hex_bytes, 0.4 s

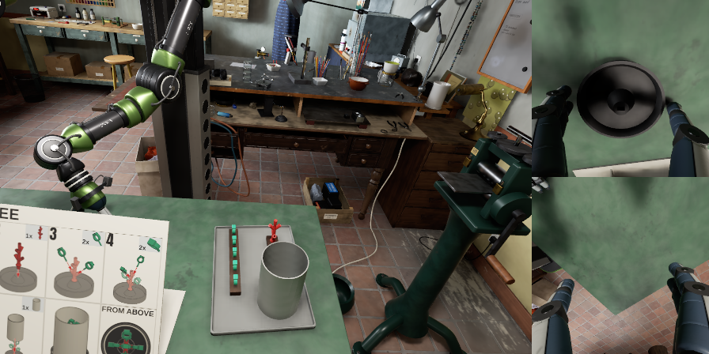R -744 428 561, 0 100 -1, -53 -1 -85, 126, tips 0 -75 146, 12 74 147, -12 74 147. L -412 611 591, 0 100 0, 94 0 -33, 126, tips 0 75 145, 12 -74 147, -12 -74 147. Base. Camera 631, 5 56 83, 100 -9 0

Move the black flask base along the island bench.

80080080080080080000080080080080080080080080080080080080080080080015180078B803800872804800872804800800800
